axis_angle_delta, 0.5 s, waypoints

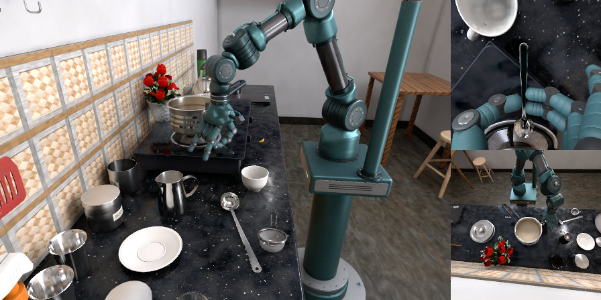R 477 294 132, 1 -1 -100, 70 71 0, 2, tips 0 -14 129, 35 82 143, 12 8 130, -12 6 131, -35 91 139. Camera 361 1170 545, 10 -89 -44, -99 -11 0

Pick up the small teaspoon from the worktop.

position: 0.1 0.0 -3.2; rotation: 0.00 0.00 1.00 0.5; gripper: 0.0; thumb: 0.0 0.3 -0.1; index: 0.0 0.0 0.0; middle: 0.0 -0.2 -0.1; ring: 0.0 -0.3 -0.2; little: 0.0 0.0 0.0
